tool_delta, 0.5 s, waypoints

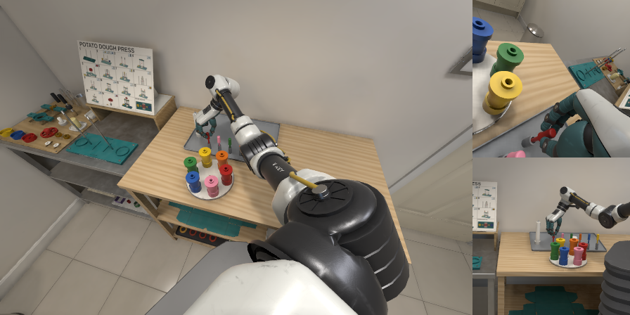R -124 550 589, 0 100 0, -96 0 -29, 6, tips 15 35 124, 24 56 125, 7 58 125, -10 40 62, -21 40 55. Base. Head -44 50. Camera 648, 1 77 64, 100 -1 0

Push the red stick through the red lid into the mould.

R517497432501500501494t501510497i498494498m500495498r500501496l500501497 B499500500
